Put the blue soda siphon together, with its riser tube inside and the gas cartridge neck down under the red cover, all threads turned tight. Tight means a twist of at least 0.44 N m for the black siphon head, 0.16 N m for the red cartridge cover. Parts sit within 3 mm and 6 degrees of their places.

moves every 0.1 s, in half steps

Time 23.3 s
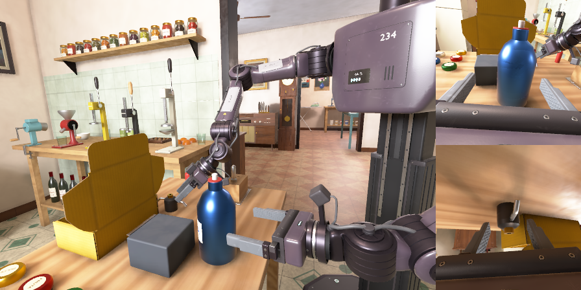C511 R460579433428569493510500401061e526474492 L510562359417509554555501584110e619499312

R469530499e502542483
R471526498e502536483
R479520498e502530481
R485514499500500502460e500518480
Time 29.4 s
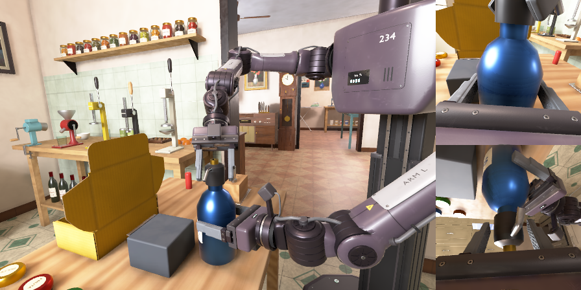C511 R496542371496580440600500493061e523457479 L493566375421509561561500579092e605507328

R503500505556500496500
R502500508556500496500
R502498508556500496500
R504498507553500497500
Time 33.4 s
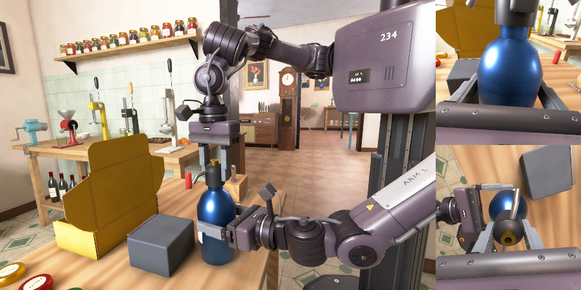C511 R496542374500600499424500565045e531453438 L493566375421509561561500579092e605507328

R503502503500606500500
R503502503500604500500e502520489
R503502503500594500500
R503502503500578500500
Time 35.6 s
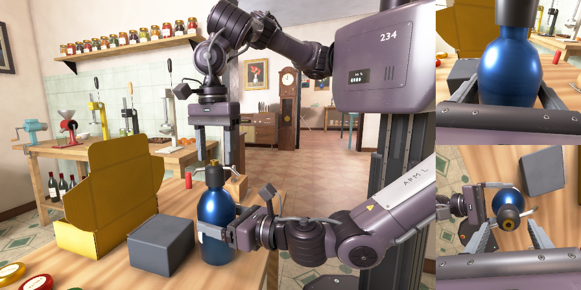C511 R496532373500600500411500546064e534444437 L493566375421509561561500579092e605507328

R503498503500388500500
R501498504500388500500e508494490
R501500504500388500500e504504491
R500500502500388502500e501510494
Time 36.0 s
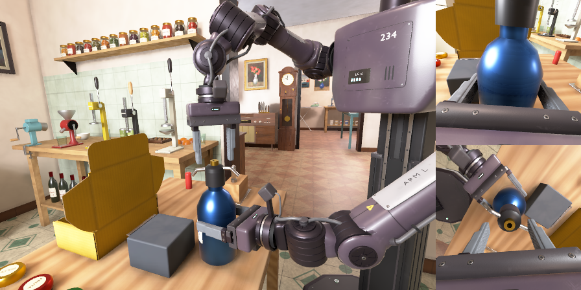C511 R496532374500600500407501463064e536441437 L493566375421509561561500579092e605507328

R502498502498388500500e499510494
R503498503500388500500e501508494
R503498503500388500500e502508491
R502500502500388500500
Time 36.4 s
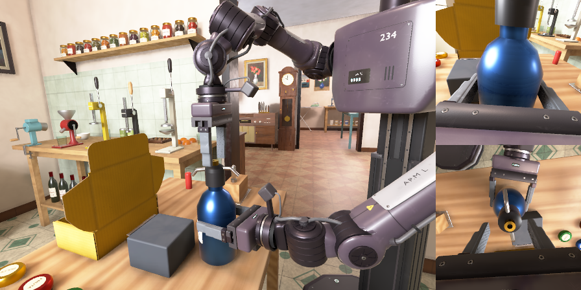C511 R496532373500600500469500405064e535441437 L493566375421509561561500579092e605507328

R502500502500388500500e505502493
R503498503500388500500e501510494
R501498504500388500500e499512494
R500498502500388500500e501508496
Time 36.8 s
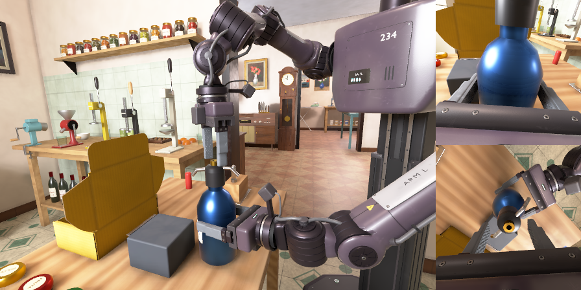C511 R496532373500600500552500415064e535441437 L493566375421509561561500579092e605507328

R501500504500388500500e503506493
R503500503500388500500e503506493
R503498503500388500500e503506493
R502498502500388500500e502508491
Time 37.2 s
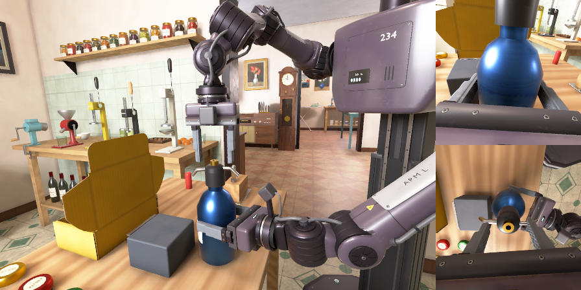C511 R496532373500600500599500484064e535441437 L493566375421509561561500579092e605507328

R500498502500388500500e502508491
R501498504500388500500e502506491
R503512503500388500500
R503534503500390500500
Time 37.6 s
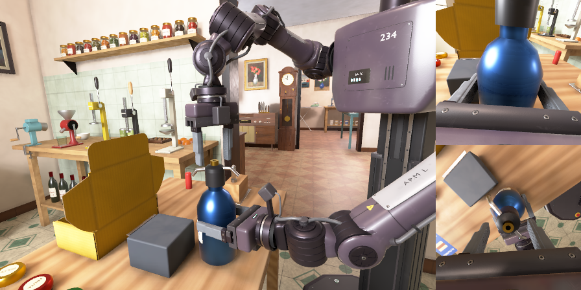C511 R496533373500600500576500565064e536441436 L493566375421509561561500579092e605507328

R503544503500398500500
R502544502500410500500e502518483
R502530502500436500460
R503512503500472500460
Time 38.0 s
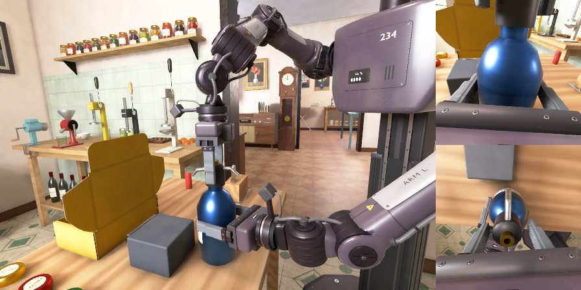C511 R496542373500600500520500598064e536442434 L493566375421509561561500579092e605507328

R503500503500494500460
hold
R502498502500502500460
R503500503500502500460
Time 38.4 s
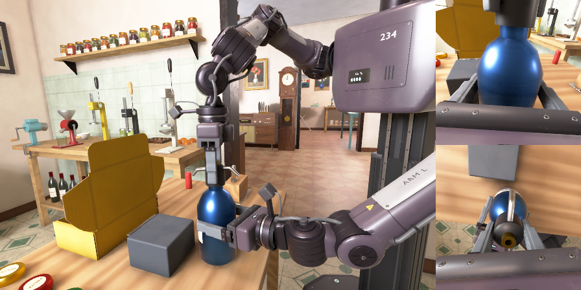C511 R496542373500600500517500598045e537442434 L493566375421509561561500579092e605507328

R503500503500500500490
R503500505500500500490
R503500505500520500490
R503500503500554500500
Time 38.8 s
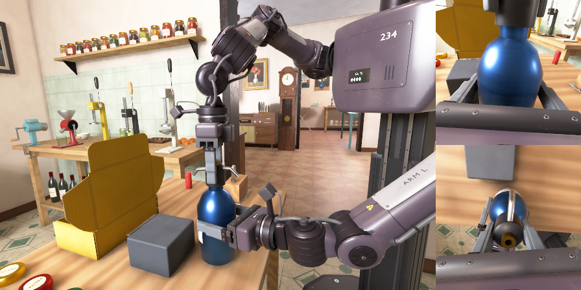C511 R496542373500600500529500596045e536442434 L493566375421509561561500579092e605507328

R501500504500582500500
R501500504498600500500
R503500503498608500500e485544505
R503500503498610500500
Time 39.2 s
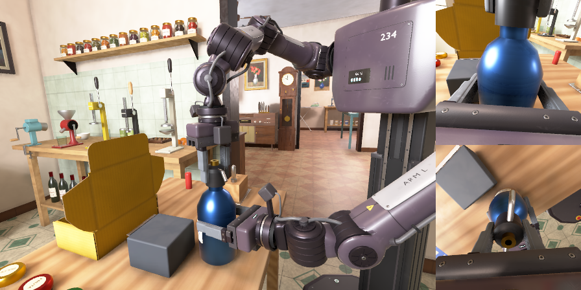C511 R496542373500600500581500558045e534448435 L493566375421509561561500579092e605507328

R501500504498610500500
R501500504500608502500
R501500504500610502500
R501500504500610502500e501510496
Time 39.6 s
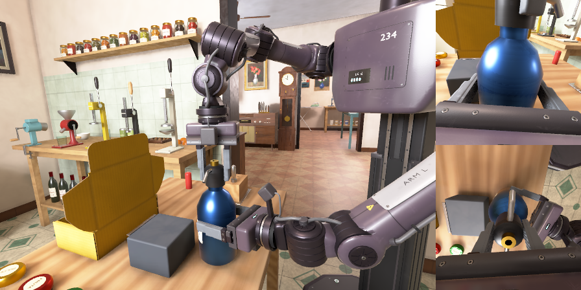C511 R496542373501600500594499467045e532454437 L493566375421509561561500579092e605507328

R501500504500610502500
R501500504500608502500e504504491
R501500506500610502500e506498489
R501500506500610502500e504502491
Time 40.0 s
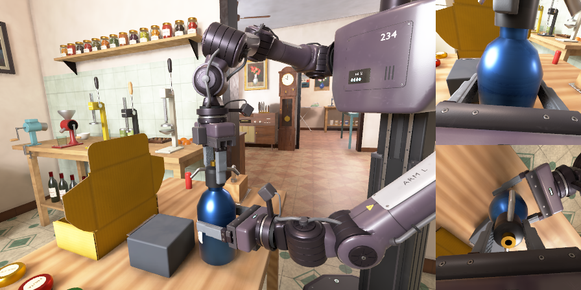C511 R496542373500600499538499408045e532454437 L493566375421509561561500579092e605507328

R501500506502608502500e506504489
R501500506502608500500e506504489
R501500506502610500500e506506489
R501500506502610500500e507504486
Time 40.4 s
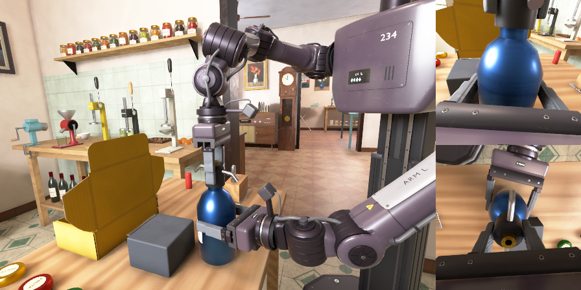C511 R496542373500600499457499410045e532454437 L493566375421510561561500579092e605507328

R501500506502610500500e506504489
R501500506502610500500e505510487
R501500506502608500500e504508491
R501500506502610500500e506500490
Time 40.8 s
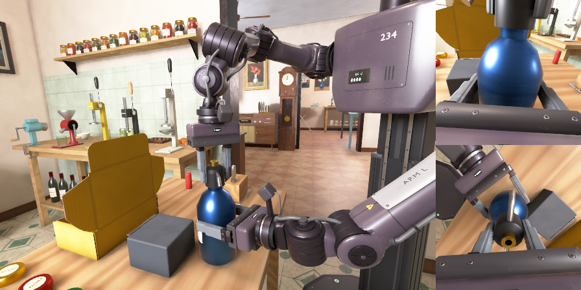C511 R496542373500600499404500473045e532454437 L493566375421510561561500579092e605507328

R501500506502610500500e506504489
R503500505502608500500e504506491
R503500505500610500500e504504491
R503500505500610500500e504506491
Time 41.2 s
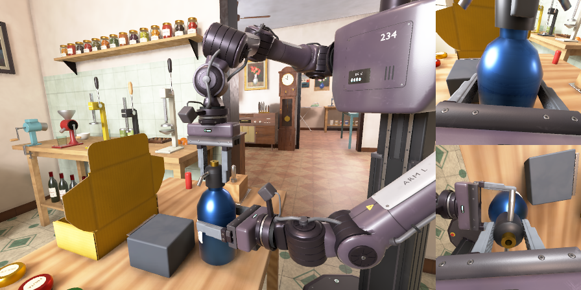C511 R496543373499600500416500554045e532454437 L493566375421509561561500579092e605507328

R503500505500608498500e504506491
R503500505500608498500
R503500505500604500500e502516491
R503500505500592500500
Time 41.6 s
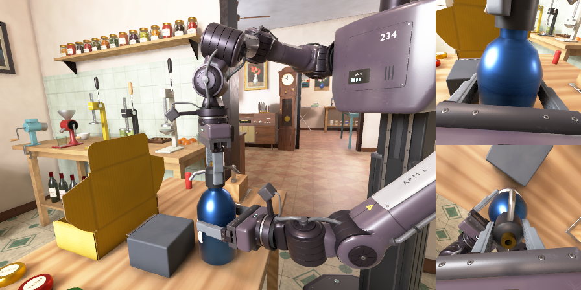C511 R496543373500600500480500598045e532456437 L493566375421509561562500579092e605507328

R503500505500566500500
R503500505500530500500
hold
hold
R503500503500500500519
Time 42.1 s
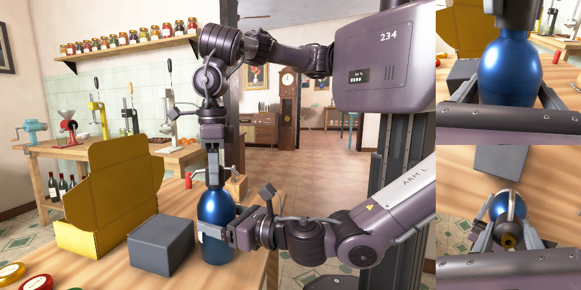C511 R496543373500600500502500600045e531457437 L493566375421509561562500579092e605507328

hold
hold
hold
hold
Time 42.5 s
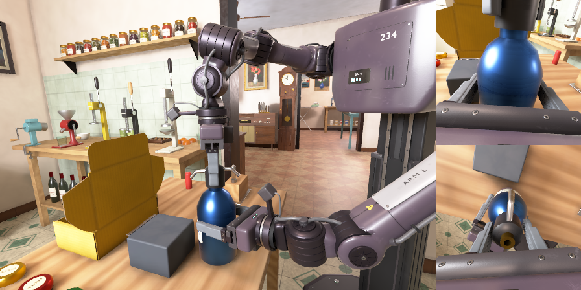C511 R496543373500600500503500600050e531457437 L493566375421509561561500579092e605507328

hold
R505494503500492500500
R505474503500464500500
R502456502500432500500e512456491
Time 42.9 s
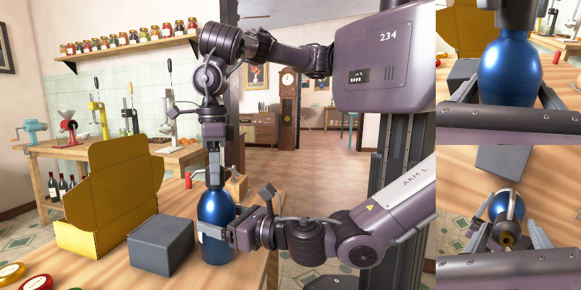C511 R496541374500600500490500599064e531456437 L493566375421509561561500579092e605507328

R502450502500408500500e516446490
R504458501500396500500e516456490
R503476503500390500500
R503492503500386500500
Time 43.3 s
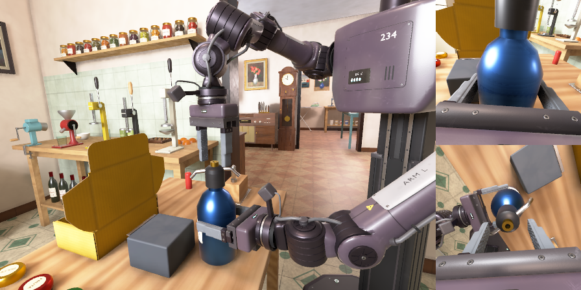C511 R496532373500600500431500572064e534444437 L493566375421509561561500579092e605507328

R502498502500386500500
R502500502500386500500e510492488
R503498503500386500500e504502491
R503498503500388500500e501508494
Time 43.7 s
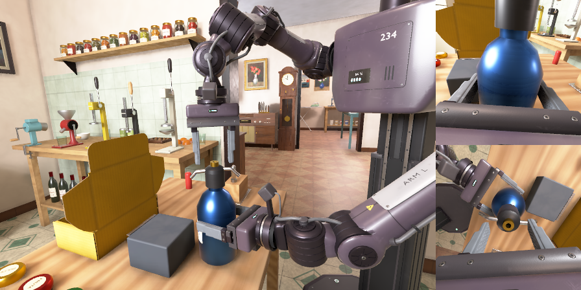C511 R496532373500600500402500482064e535441436 L493566375421509561561500579092e605507328

R501500504500388500500e501508494
R501500504500386500500e502508491
R503500503500386500500e503506493
R502498502500386500500e503506493
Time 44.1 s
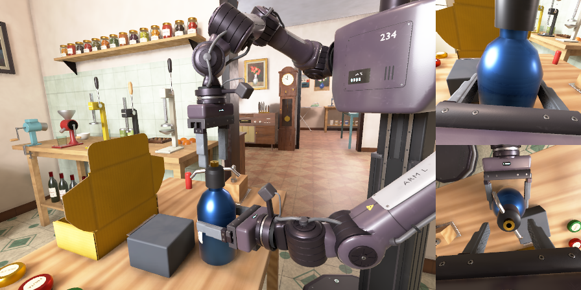C511 R496532373500600500442500419064e535442436 L493566375421509561561500579092e605507328

R502498502500386500500e502510491
R503498503500386500500e501508496
R503500503500386500500e503506493
R502498502500386500500e503504495
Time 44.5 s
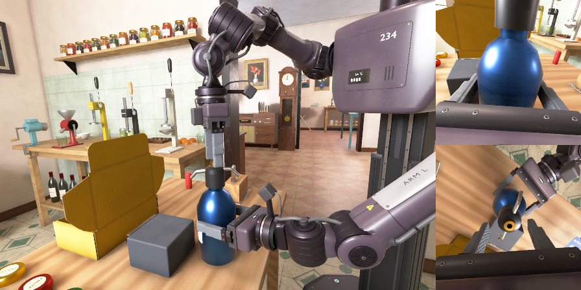C511 R496532374500600500536500407064e535442436 L493566375421509561561500579092e605507328

R502498502500386500500e503504495
R503498503500386500500e501508494
R503500503500386500500e501508494
R502500502500388500500e503506493
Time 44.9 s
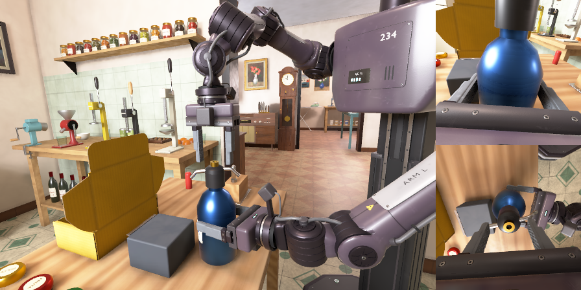C511 R496532373500600500595500468064e535442436 L493566375421509561561500579092e605507328

R502498502500388500500e504504491
R503502503500386500500e502510489
R503522503500388500500e496524493
R503542503500392500500e495532489
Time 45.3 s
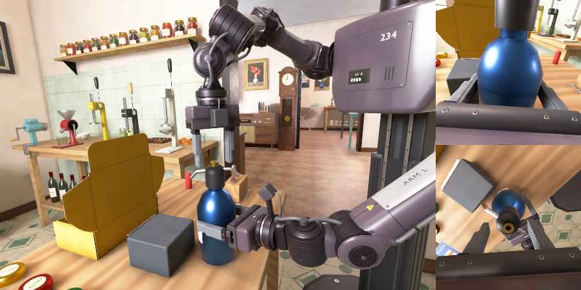C511 R496534373500600500586500552064e535443436 L493566375421509561561500579092e605507328

R503546503500402500500
R502538502500420500460
R502522502500454500460
R502506502500484500460
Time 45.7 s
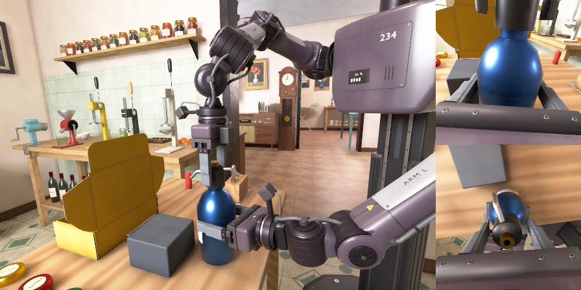C511 R496543374500600500544500590064e535445435 L493566375421509561561500579092e605507328

hold
hold
R503498503500502500460
R503498503500502500490
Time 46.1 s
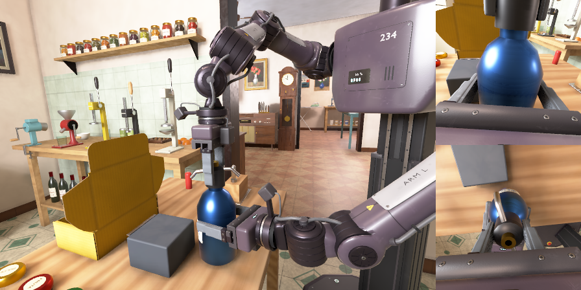C511 R496543373500600500542500591045e535445435 L493566375421509561561500579092e605507328

R503498505500500500490
R503498505500506500490
R503498503500538500500
R503498503500572500500
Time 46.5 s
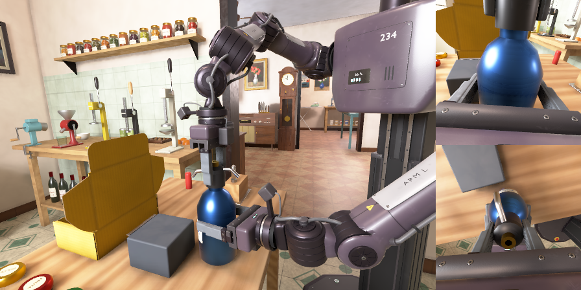C511 R496543373500600500559500581044e535446435 L493566375421509561561500579092e605507328

R503498503498594500500
R503498503498606500500
R503498503500612500500
R501498504500614500500
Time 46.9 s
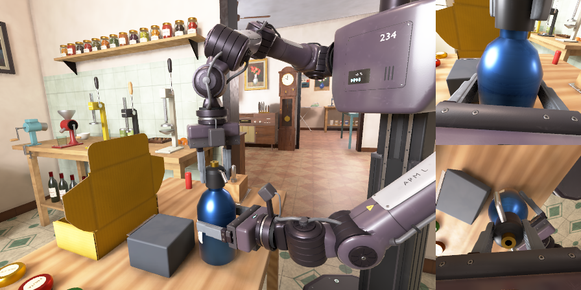C511 R496543373501600500599499512044e533452436 L493566375421509561561500579092e605507328

R501498504500614502500
R501498504500612502500e501516494
R501498506500612502500e503506493
R501498506500612502500e504504491
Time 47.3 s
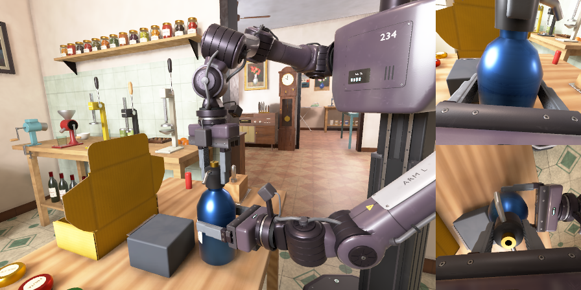C511 R496543373501600500580499441044e532455437 L493566375421509561561500579092e605507328

R501498504500614502500e506502489
R501498504500614502500e506502489
R501498506502612502500e506504489
R501498506502612502500e506504489
